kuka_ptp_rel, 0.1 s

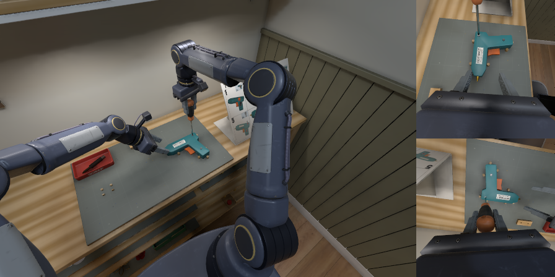R joints 11 39 24 63 -34 85 -5, 575 -263 1007, 0 1 -100, -29 96 1, 33. L joints -8 54 23 80 -6 40 117, 533 -106 907, 4 -60 -80, -100 -6 0, 62. Torso joints 476. Base. Camera 41 -40 1487, 56 -33 -76, -50 -87 0

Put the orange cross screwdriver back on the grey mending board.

R: GRIP(0.3)
L: PTP_REL {A1 -0.82, A2 -0.81, A3 -0.67, A4 0.50, A5 -1.38, A6 0.27, A7 -0.75}
L: GRIP(49.8)
